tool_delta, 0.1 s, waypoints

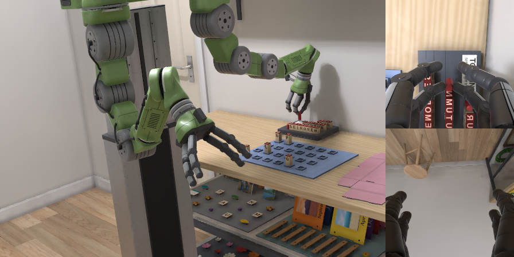R 16 435 1151, 45 71 -55, 77 0 63, 126, tips 18 -74 147, 18 74 147, -18 74 147, -18 -74 147. L 386 622 2249, -21 96 21, 74 1 67, 21, tips 18 19 147, 18 -19 147, -18 -13 145, -18 12 146. Base. Camera 1518, -3 28 96, 99 10 0

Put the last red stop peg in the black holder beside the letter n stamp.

R500500500500501500500 L493500519499500498501t500500500i500500500m500514495r500486495 B500500500
